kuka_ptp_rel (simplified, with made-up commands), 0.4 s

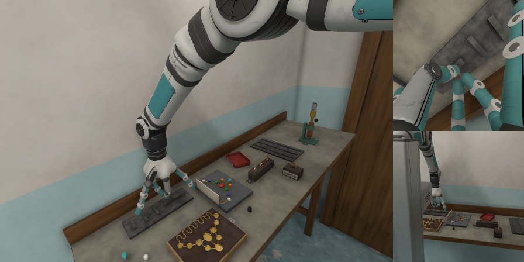R joints 0 73 59 0 47 16, 735 3 59, 0 0 -100, 96 -27 0, 6, tips 0 -11 146, 100 -33 140, 6 9 146, -7 9 146, -92 -30 144. Torso joints 865. Base. Camera 274 262 501, 67 -63 -40, -71 -70 -9

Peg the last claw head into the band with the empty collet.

PTP_REL {A1 0.65, A2 -3.22, A3 5.31, A4 -1.43, A5 -4.41, A6 0.37}
GRIP(0.0)
